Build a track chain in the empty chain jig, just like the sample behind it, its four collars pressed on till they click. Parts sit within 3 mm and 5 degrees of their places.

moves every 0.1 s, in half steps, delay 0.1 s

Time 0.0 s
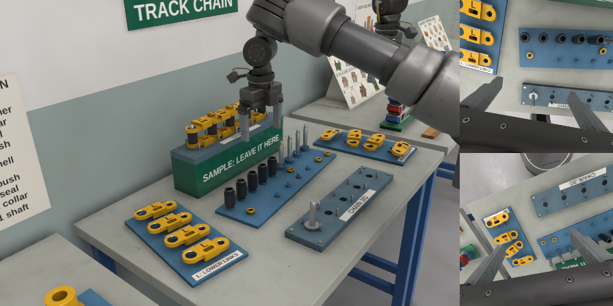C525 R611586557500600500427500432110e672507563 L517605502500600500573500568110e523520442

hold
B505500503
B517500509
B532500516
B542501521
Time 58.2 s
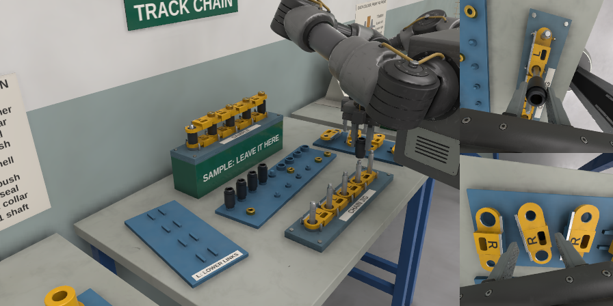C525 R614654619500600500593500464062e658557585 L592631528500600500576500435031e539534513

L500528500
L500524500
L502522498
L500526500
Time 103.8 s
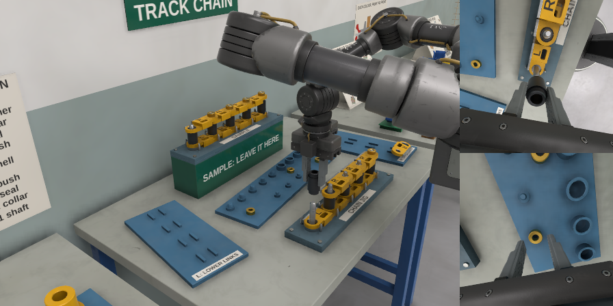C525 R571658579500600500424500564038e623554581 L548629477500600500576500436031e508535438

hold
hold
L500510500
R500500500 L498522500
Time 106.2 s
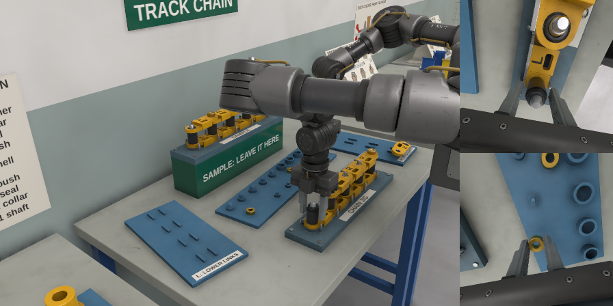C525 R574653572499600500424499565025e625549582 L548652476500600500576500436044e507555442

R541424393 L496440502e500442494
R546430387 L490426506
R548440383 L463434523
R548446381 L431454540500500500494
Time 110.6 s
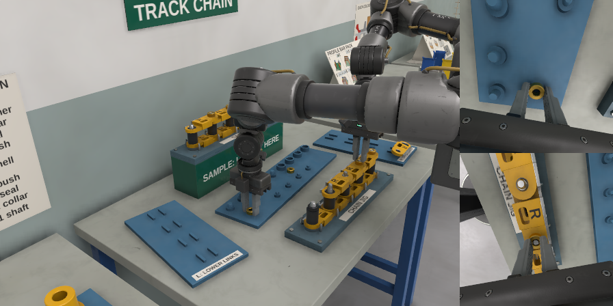C525 R591640528500600500424500564014e617541575 L508664500500600500576500436025e510562448

hold
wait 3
L496500504
hold
hold
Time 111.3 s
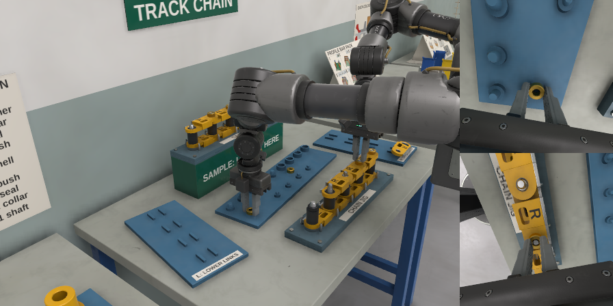C525 R591640528500600500424500564014e617541575 L508664500500600500576500436025e510562448

hold
R500510500 L498488504
R502496502 L502470504
R506480512500500502500 L522448507
R511464528502500504540 L548434507
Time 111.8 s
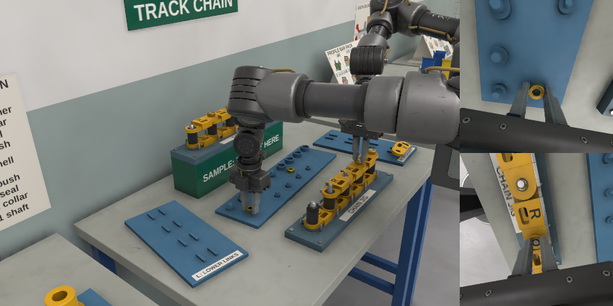C525 R591639528500600499423500564014e618540576 L508661500500600500577500436025e510559447

R528462561504500506540e569462534 L582426513
R543470593506498506540 L606428515e517448523
R558482616508498508540 L621434520e529454539
R566490622508498510500 L625440524
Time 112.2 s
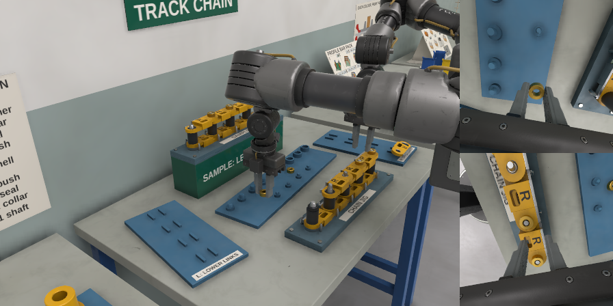C525 R597633541496600502423496564044e635534584 L524647502500600501577501436025e512549450

R576498618508498510500 L629448524
R583504611508498508500 L629456520e548474558
R589508603510498510500 L633460520e564456566
R597514597510498510500 L633466520e572458568
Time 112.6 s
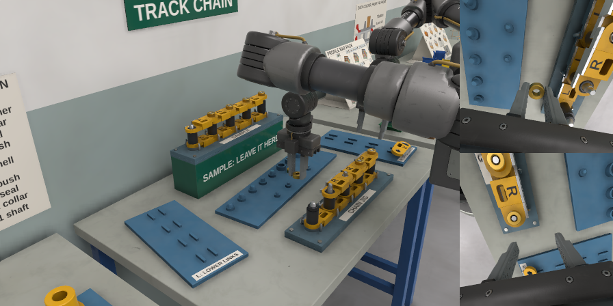C525 R611633563490599507423488562062e665538593 L548638507500600500577500436025e521543461

R605522589510498510500 L627476520
R610528581510498508500 L618486518
R610540571510498508500 L588494515
R606550561508498508500 L558500508
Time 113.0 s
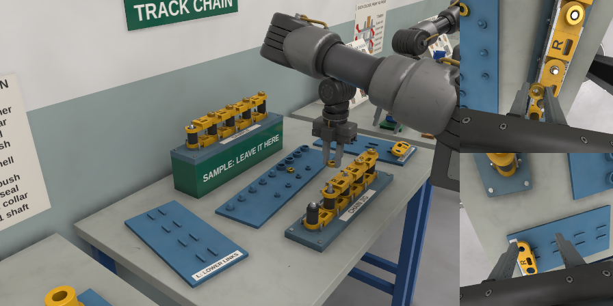C525 R631637580483598512423479560062e700549591 L572633511500600500577500436025e533540472

R595566547508498506500 L526502503
R577574534506498504500 L510502500
R547568519504500502500
R520550511502500502500
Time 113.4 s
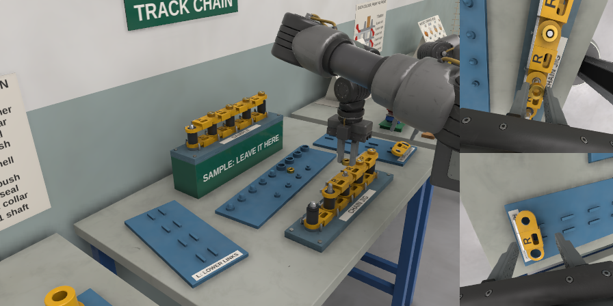C525 R647648588479596516423474558062e718558584 L577634511500600500576500436025e535540473

R502526502
hold
R500502498
hold
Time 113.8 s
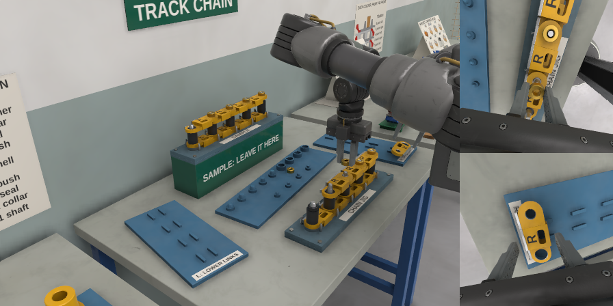C525 R650654589478596517423473558062e720560582 L577634511500600500576500436025e535541473

hold
hold
hold
L500498498
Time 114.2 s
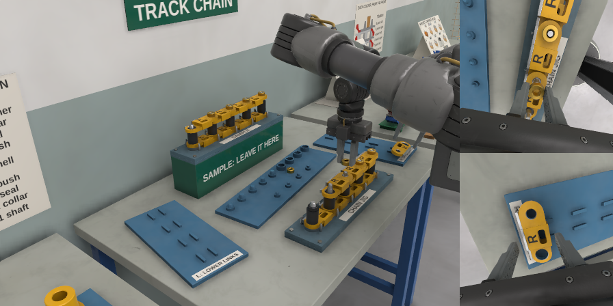C525 R650655589478596517423473558062e720560582 L577634511500600500576500436025e535541473

L502498496
hold
hold
hold
